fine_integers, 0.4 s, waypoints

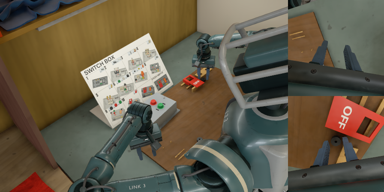R 544 -391 41, 0 0 -100, 87 50 0, 31. L 340 199 143, 0 0 -100, 46 89 0, 39. Base. Camera -182 577 957, 61 -47 -64, -68 -72 -12
54424,-39061,4103,-15737,-27153,-17,3149,34008,19945,14256,7465,30492,2,3891,0,0,0

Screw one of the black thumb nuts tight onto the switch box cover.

54414,-39039,2725,-15772,-27212,-78,3149,34109,19845,14269,7464,30491,2,3891,28,42,3
